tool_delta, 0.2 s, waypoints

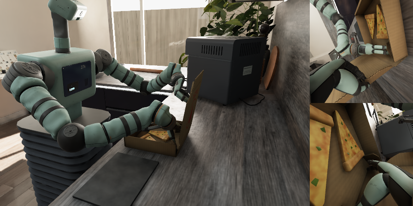R 95 452 763, 35 93 -12, 39 -3 92, 81, tips 8 -24 96, 24 119 84, 7 111 100. L 150 305 864, 70 49 -52, 60 -1 80, 0, tips 16 -33 104, 17 -45 103, 3 -46 103. Base. Camera 456, 0 34 94, 100 1 0

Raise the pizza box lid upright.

R491499508500500500500t499500500i500500500m499496502 L508498494503497508500t499485493i499506497m500503499 B500500500
